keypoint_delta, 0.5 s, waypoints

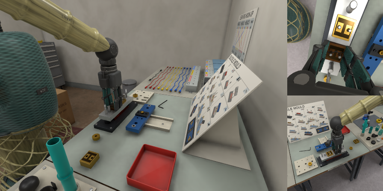R -142 293 564, 0 100 1, 93 1 -38, 38. Camera 372, -1 41 91, 100 2 0

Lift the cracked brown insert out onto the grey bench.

R501442498534501487465501515
